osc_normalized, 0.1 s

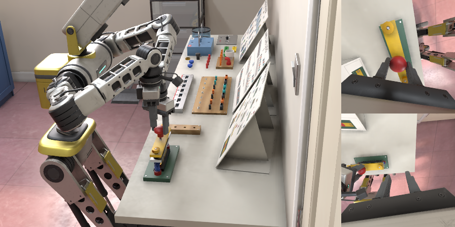R 369 -290 290, 0 0 -100, 17 -98 0, 39. L 340 -100 151, 0 0 -100, -88 47 0, 42. Base. Camera 709 -1606 986, -19 87 -45, 98 19 -5

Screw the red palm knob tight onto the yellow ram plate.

[0.000, 0.000, 0.000, 0.000, 0.000, 0.000, 0.29, 0.000, 0.000, -0.012, 0.000, 0.000, 0.000, 0.41, 0.000, 0.000, 0.000]
